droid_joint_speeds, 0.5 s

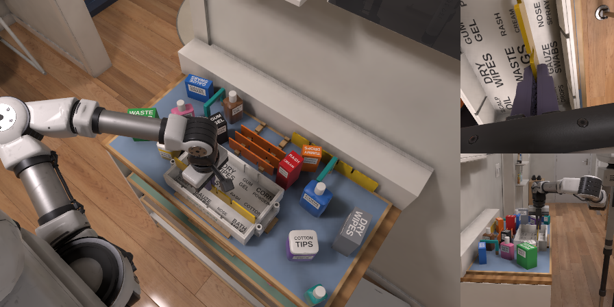R joints -79 109 83 136 72 81 33, 564 46 106, 0 0 -100, -100 -1 0, 3. Torso joints 595. Base. Camera 319 -255 908, 38 34 -86, 64 -77 -3

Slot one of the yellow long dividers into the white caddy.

[0.04, -0.07, 0.20, 0.03, 0.20, -0.10, -0.05, 1.00, 0.000, 0.000, 0.000, 0.000]
